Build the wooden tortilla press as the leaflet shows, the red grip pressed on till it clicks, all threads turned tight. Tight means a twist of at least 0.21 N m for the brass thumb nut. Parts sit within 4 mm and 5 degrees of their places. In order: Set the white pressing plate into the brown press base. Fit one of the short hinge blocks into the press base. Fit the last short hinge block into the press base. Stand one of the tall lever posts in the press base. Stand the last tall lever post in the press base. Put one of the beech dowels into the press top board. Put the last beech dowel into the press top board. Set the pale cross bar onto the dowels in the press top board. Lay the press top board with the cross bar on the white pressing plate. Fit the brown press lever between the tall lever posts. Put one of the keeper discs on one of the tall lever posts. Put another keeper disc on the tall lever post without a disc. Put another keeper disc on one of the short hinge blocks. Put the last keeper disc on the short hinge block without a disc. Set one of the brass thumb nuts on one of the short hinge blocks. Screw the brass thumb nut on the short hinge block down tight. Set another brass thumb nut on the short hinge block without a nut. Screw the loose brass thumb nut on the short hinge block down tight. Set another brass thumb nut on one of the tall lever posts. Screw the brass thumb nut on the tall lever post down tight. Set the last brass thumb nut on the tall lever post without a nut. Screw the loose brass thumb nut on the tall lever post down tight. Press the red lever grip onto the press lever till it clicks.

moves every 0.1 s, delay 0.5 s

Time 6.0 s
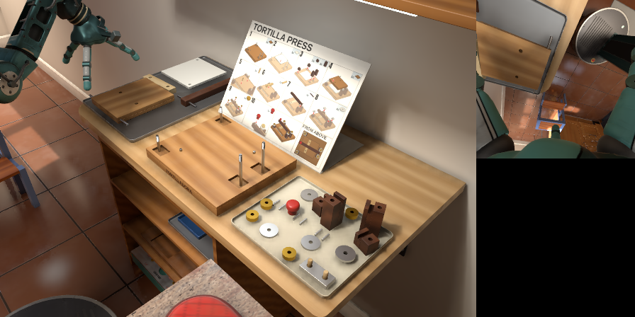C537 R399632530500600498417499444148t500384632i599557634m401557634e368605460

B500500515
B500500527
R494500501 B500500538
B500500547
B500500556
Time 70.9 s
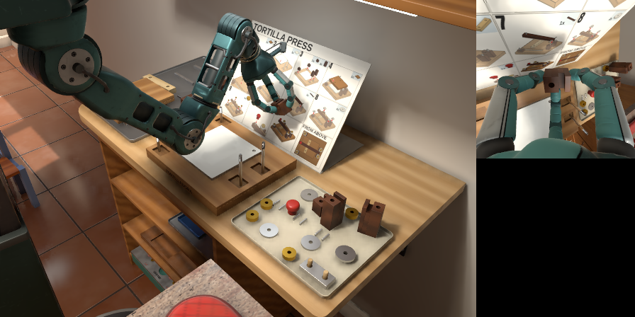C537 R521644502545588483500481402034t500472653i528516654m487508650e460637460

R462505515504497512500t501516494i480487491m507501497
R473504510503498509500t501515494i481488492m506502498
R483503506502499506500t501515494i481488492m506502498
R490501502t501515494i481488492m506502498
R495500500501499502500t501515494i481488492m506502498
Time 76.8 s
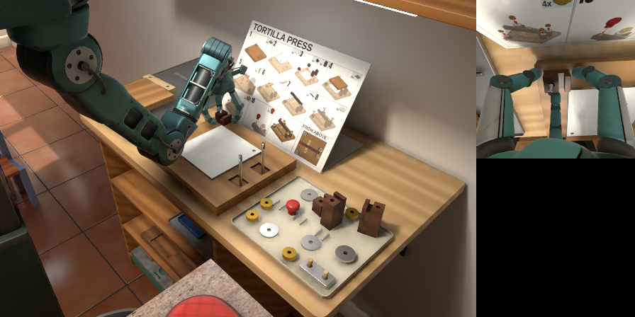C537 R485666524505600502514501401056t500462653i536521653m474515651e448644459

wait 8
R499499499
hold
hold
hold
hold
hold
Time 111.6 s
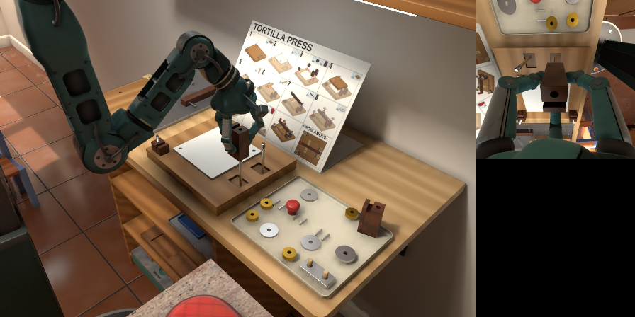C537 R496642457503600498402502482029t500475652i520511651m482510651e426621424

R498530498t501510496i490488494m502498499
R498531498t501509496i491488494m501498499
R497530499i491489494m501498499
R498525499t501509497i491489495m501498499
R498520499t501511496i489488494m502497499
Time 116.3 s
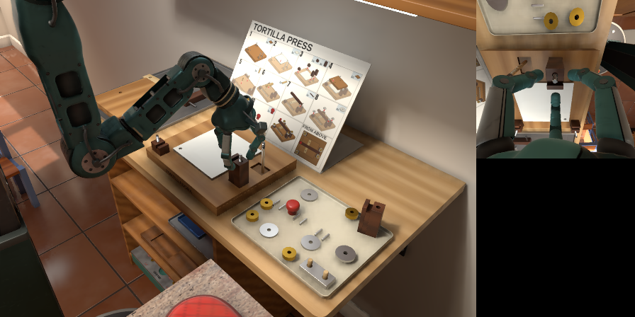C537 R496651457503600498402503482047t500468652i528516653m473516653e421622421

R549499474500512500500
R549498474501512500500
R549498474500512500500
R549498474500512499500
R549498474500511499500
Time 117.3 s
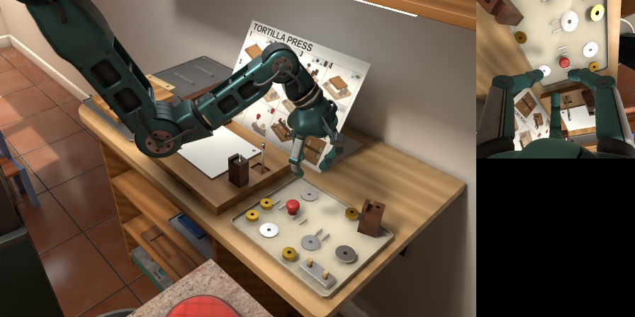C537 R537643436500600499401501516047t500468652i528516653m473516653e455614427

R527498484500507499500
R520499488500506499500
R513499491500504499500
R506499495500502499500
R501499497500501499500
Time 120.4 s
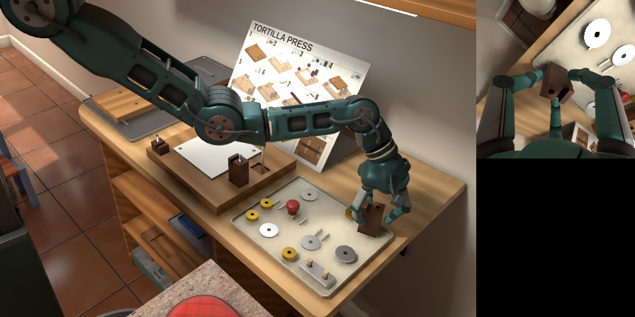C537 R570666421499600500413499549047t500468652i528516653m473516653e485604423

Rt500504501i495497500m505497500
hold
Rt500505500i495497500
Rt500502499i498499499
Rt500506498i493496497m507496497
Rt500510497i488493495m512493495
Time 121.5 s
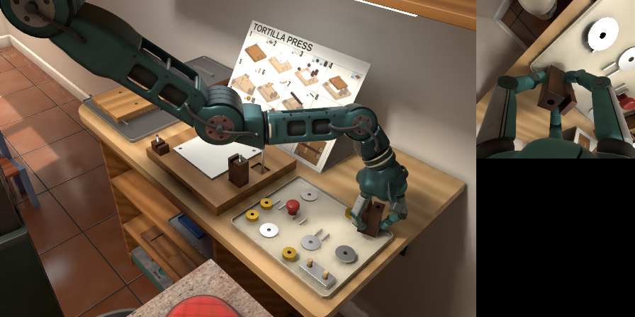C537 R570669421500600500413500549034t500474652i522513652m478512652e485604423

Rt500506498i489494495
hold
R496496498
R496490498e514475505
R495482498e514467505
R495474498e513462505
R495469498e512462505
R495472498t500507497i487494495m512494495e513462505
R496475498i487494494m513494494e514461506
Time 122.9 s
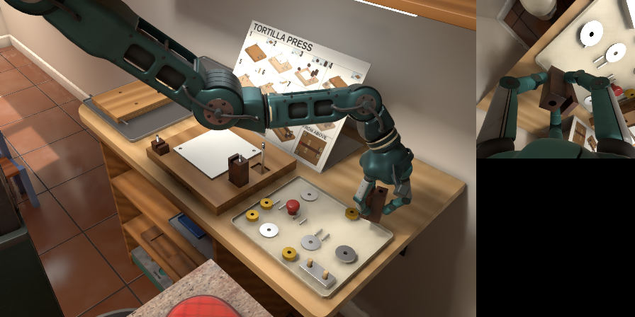C537 R570657421500600500413500549031t500477651i521512652m479512652e485594423

Ri485494494m514494494
Ri485494494m514494494
Rt500507497i486494493m514495494
Ri486494494m514495495
Ri486494494m513495495
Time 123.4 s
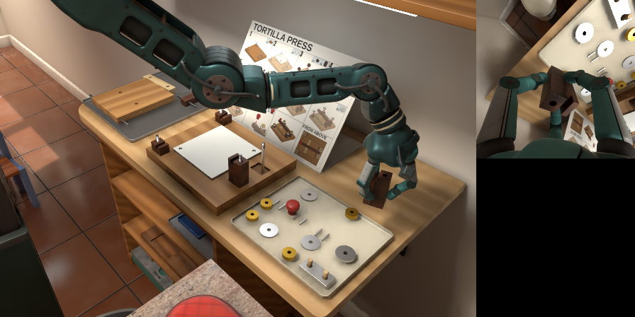C537 R570647421499600500413500549031t500477651i521512652m479512652e485583423

R495489499i486495494m514495494
R494480501i486495494m514495494
R488476511501502500500i486495494m514495494
R481478524501505500500i486495494m514495494
R474485535500507500500t500506498i486495494m514495494
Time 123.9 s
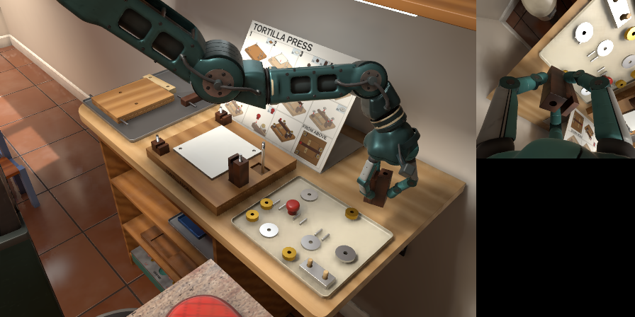C537 R570646421500600500413500549031t500477651i521512652m479512652e485582423

R470494541500508500500i486495494m514495494
R466499541500508501500i486495494m514496494
R463500539501508501500i486495494m514496494
R460500534501507501500i486496495m514496495
R456501529500507501500t500506498i486496495m514496495
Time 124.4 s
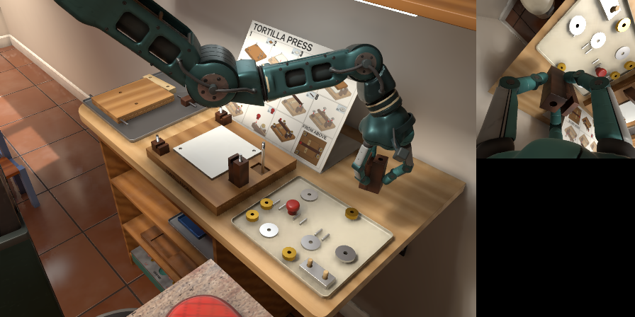C537 R566639426500600501415499552031t500477651i521512652m479512652e481585425

R453501525500506501500i487496495m513496495
R452501524501505501500t500505498i487496495m513497495
R451500523501505501500i488497495m512497495
R452500522500506502500t500504498i488497495m511497496
R456501520500505502500i488497496m512497496
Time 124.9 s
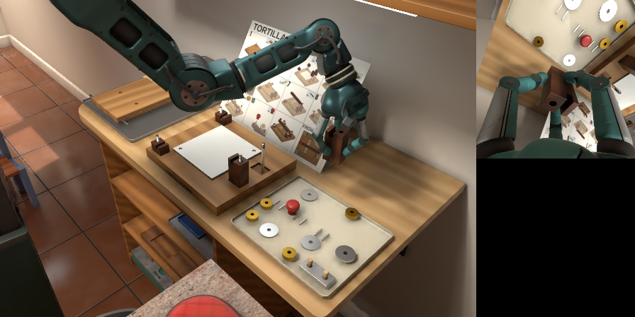C537 R549637447500600501422499563031t500477651i521512652m479512652e470593435

R462501517501504501500i487497495m512497496
R471501512501503501500t500505498i486496494m514496494
R480500507500502501500t500506498i485496494m515496494
R488500503i485496494m515496494
R493501502i484495494m515496494
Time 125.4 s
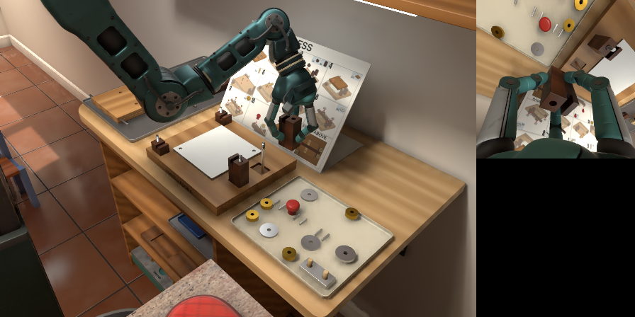C537 R525637460500600502430499571031t500477651i521512652m479512652e455602439

Ri484496494m515496494
R498500499i485496494m515496494
Rt500505498i486497494m513497495
Ri486497494m513497495
Ri486497494m514497494
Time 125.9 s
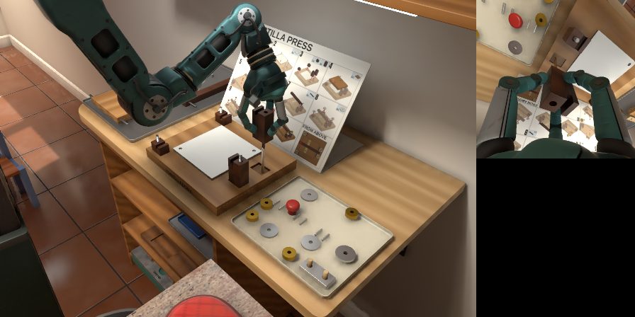C537 R512637466499600502433498574031t500477651i521512652m479512652e448604440

Ri485496494m515496494
Ri485496494m515496494
R499503499501501501500i484496493m515496494
R499507499i485496494m515496494
R499509499i485496494m515496494
R499509499500500501500i485496494m515496494
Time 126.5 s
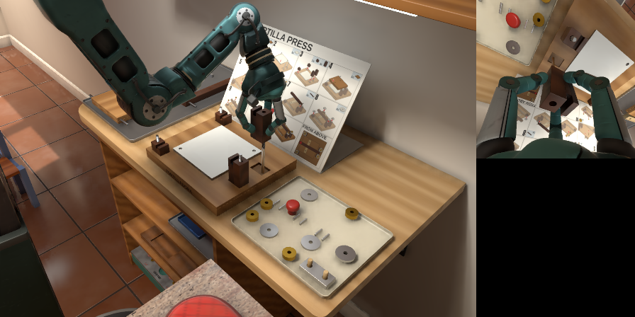C537 R511637467499600502433498574031t500477651i521512652m479512652e447604440

R499506499i485496494m515496494
Ri484496493m515497494
R499501498i484496494m515497494
Ri484496494m515496494
Ri484497494m515497494
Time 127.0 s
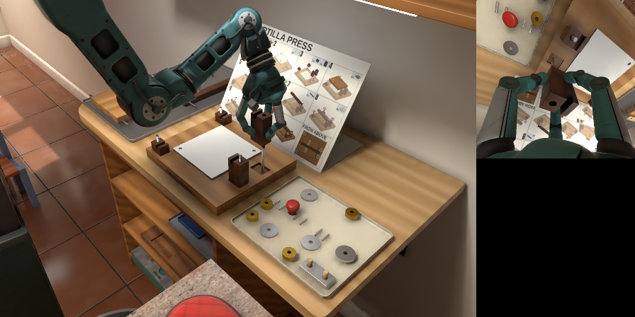C537 R512640467497600503434496575031t500477651i521512652m479512652e447604440

Ri484497493m515497494
R499503499i484497493m515497494
R498512499i484496493m515497494
R498521499i484497494m516496494
R497527498i484496493m516496493
R497530498i484497493m516496493
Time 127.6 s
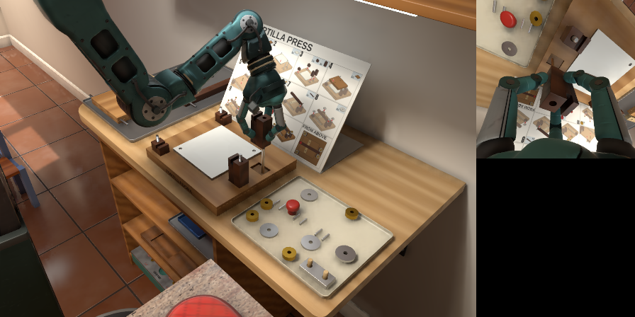C537 R512641467497600503434496575031t500477651i521512652m479512652e447604439

R497530498i484497493m516497494
R497526499i483496493m515497494
R497521499i482496493m516496494
R497514499t500506498i482496493m517496493
R498508498500500501500i482496493m517496493
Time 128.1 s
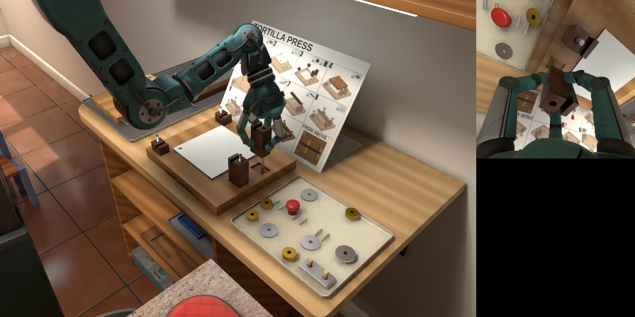C537 R511650467497600503434496575031t500477651i520512651m479512652e446605438

R498504499i483497493m516497494
R499502498500500500500t500505498i484497493m516497494
R501501498500500498500i484497493m516497494
R502501498500500497500i484497493m515497494
R502501498500500497500i483497493m517496493
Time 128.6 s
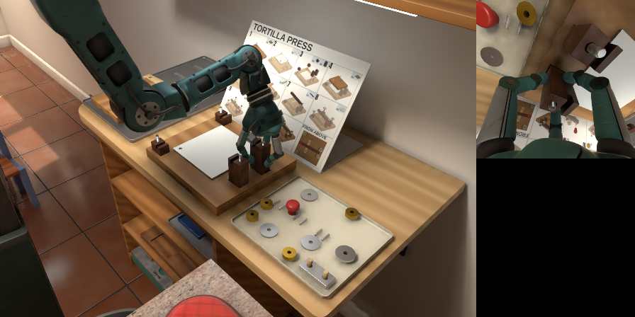C537 R511661467497600503434496575031t500477651i520512651m479512652e444606437

Ri482496492m518496492
R499500499500500501500i481496492m519496492
R497500499500500503500t500506498i482496492m519496492
R496501499501500503500i482496493m518496493
R498502498i482497493m518496493
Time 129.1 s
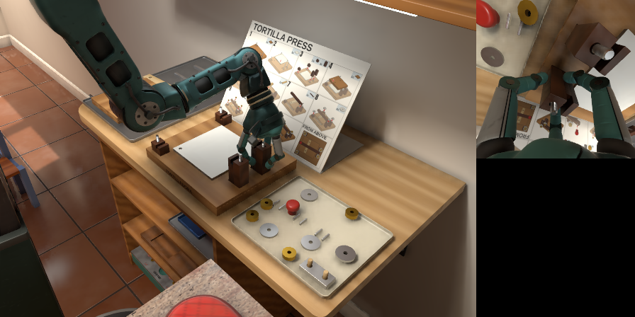C537 R512662467499600502434497575031t500477651i520512651m479512652e444606437

R499503498500500499500i482497493m517497494
R499503499i482497493m517497494
R499502499t500505498i483497493m517497493
R499501499i484497493m517497493
Ri484497494m517497494
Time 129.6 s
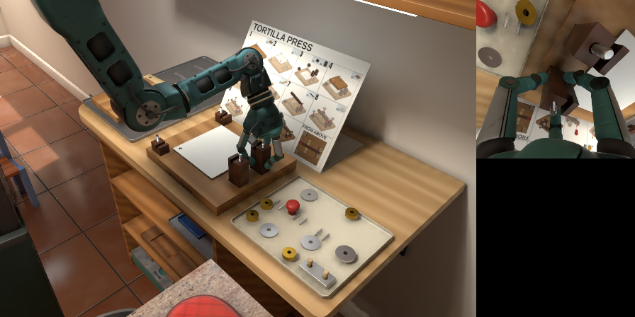C537 R511662467496600503434495575030t500477651i520512651m479512652e444606437

Rt500504498i483497493m517497493
Ri483497493m517497493
Rt500503499i490498496m510498496
Rt500501500i498500500m502500500
Rt500499500i501500500m499500500
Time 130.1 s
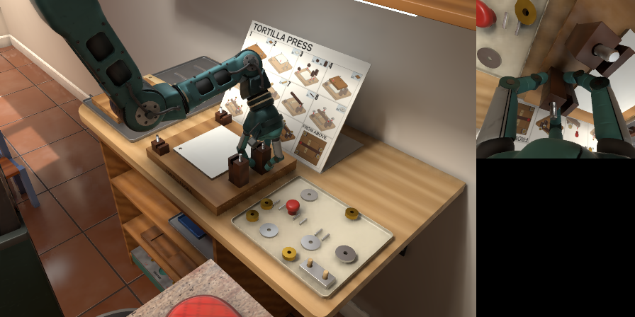C537 R512663467497600503434496575031t500477651i520512651m479512652e444606437

Rt500499500i501501500m499501500
Rt500498500i501501500m499501500
Rt500497500i502501500m498501500
Rt500495500i505503500m495503500
Rt500495501
Rt500496501
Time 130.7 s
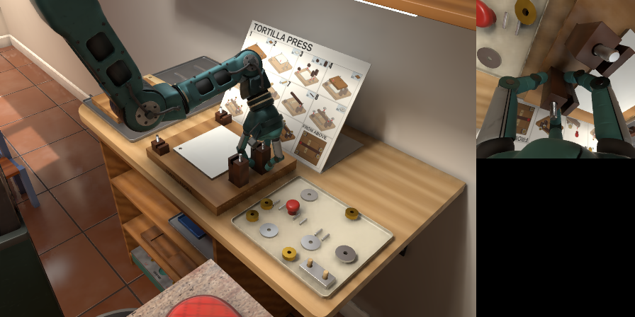C537 R512663467497600503434496575033t500476651i522513652m478513652e444606437

Rt500497501
hold
hold
R499497498
R499489498
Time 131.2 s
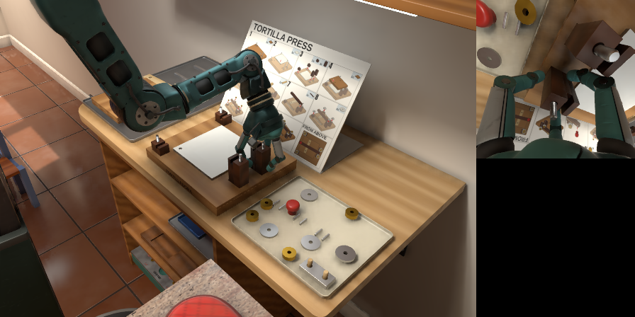C537 R512663467497600503434496575045t500470652i527515652m473516652e444606437

R499480498i500500501
R498473498
R499471499
R499471499
R499474499
R499480498
R499487498
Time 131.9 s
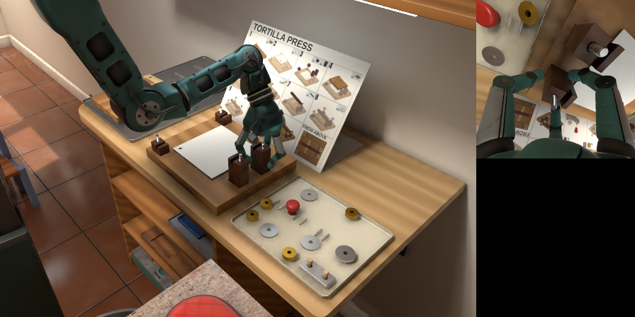C537 R512659467497600503434496575047t500468653i528516652m472516652e444606437

hold
hold
hold
R505503489500504500500t500505500i495497500m503498500
R512506478500508500500t500510500i491495500m508495500
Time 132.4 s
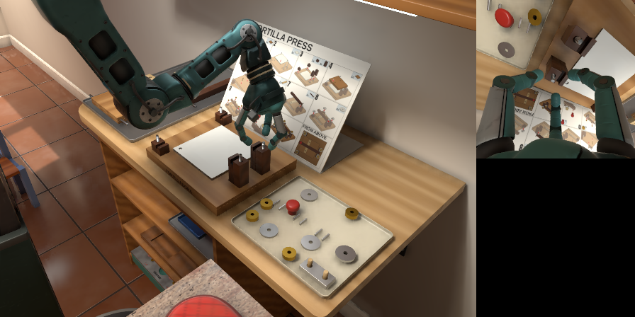C537 R512645467497600503434496575047t500468653i528516653m472516652e446605439

R520509467500513500500t500511500i495497500m510494501
R524511461500516500500t500505500i495497499m504498500
R527512457499518500500t500503500i496498500m504498500
R527512456499518499500t500504499i493496498m505497498
R526512455499518499500t500501500i498499500m502499500
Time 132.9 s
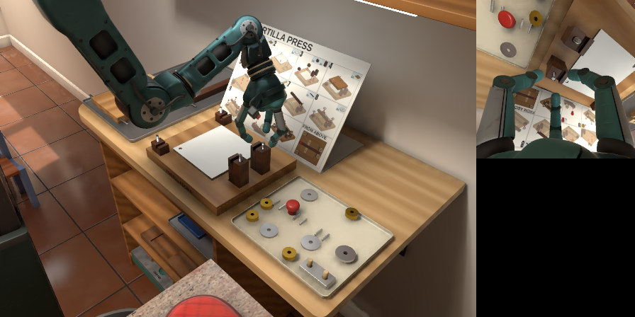C537 R512644466497600503435496576046t500469653i527515653m473516652e447605439

R524512454499518499500
R520512453499519499500
R514513451499519499500
R506514450499520500500
R501513449499520500500
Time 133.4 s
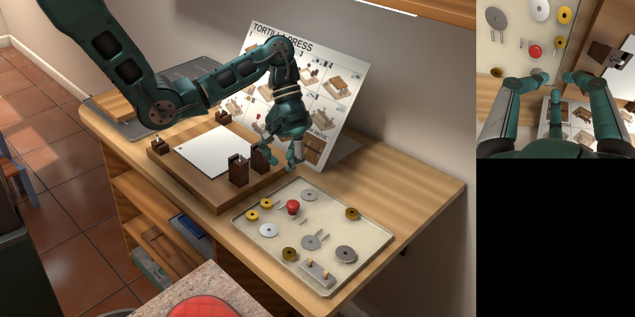C537 R525650447498600503459496591025t500480652i518510652m482511652e455603434

R498513449499520499500
R496513449498520499500
R495512455499518500500
R496509462499515500500
R497506472499510500500
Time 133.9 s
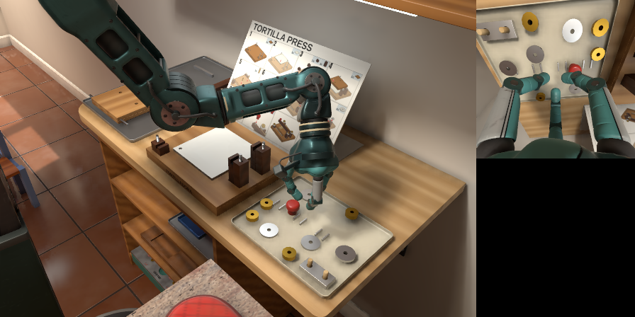C537 R535657422499600502492497600024t500480653i517510652m482510652e465598426

R497504481499507500500
R497502489
R497501495500502499500
hold
R497499499500501500500
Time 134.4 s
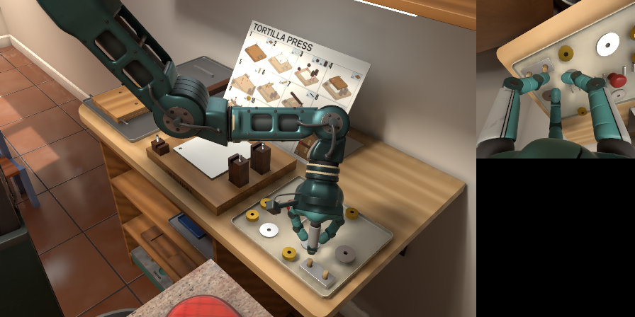C537 R534663399500600501525499597024t500480653i517510652m482510652e469595417

hold
hold
R498500499
hold
hold
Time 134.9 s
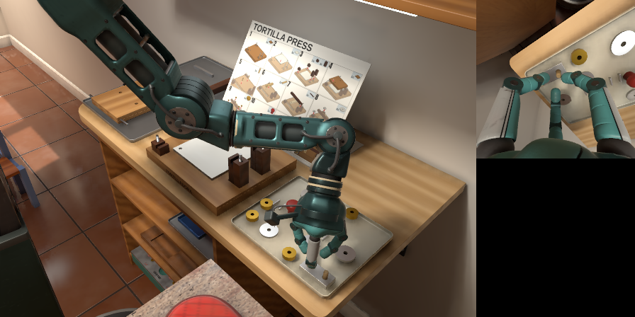C537 R534664393500600501532499595024t500480653i517510652m482510652e471594414

R495506501
R493513503500499499500
R493515503
R495511501
R497506500
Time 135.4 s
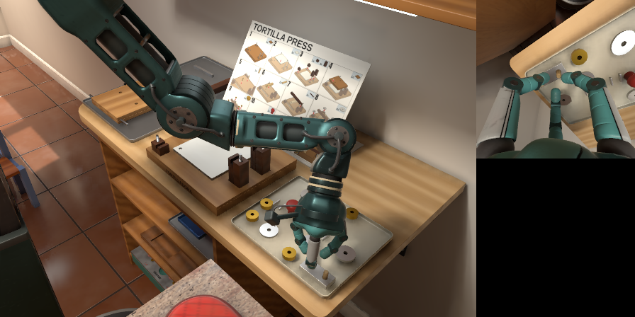C537 R534665393500600501532500595024t500480653i517510652m482510652e471594414

hold
R497499499
hold
Rt500503500i498499500m502499500
Rt500505500i496498500m504497500
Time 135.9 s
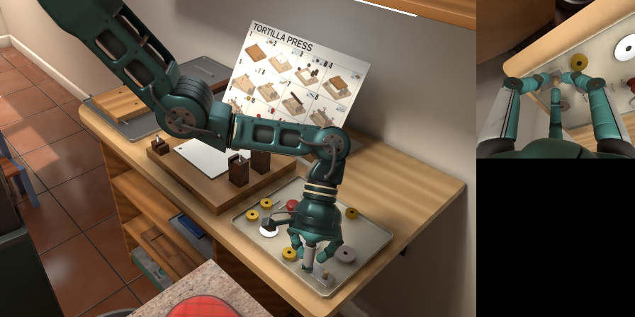C537 R533670395500600500531499595024t500480653i517510652m482510652e471594415

Rt500505500
Rt500505500i496497500m505497500
Rt500505500i496497500m505497500
Rt500505500i496497500m505497500
Rt500505500i495497500m505497500
Rt500502499i499499499m501499499
